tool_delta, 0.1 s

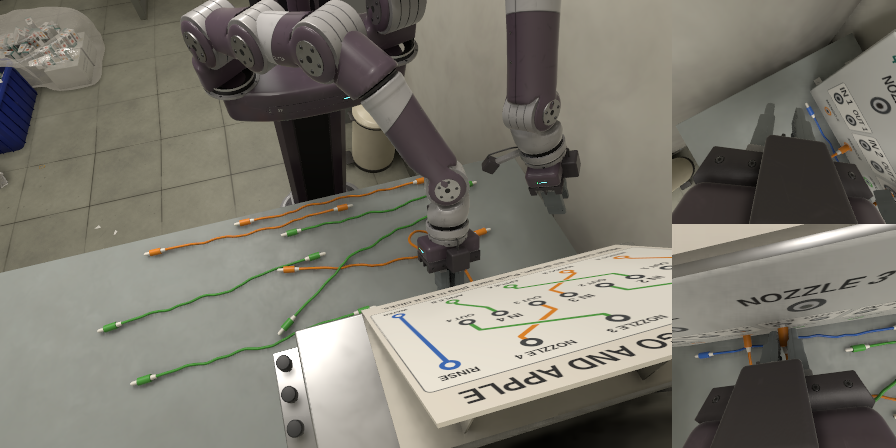R 190 646 213, 15 83 -54, -97 0 -26, 15. L 407 584 372, 53 82 -23, -41 1 -91, 28. Base. Camera 1625, -3 87 49, 100 4 0

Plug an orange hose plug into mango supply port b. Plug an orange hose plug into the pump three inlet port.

R514500507501503501485 L500501501500500500500 B500500500
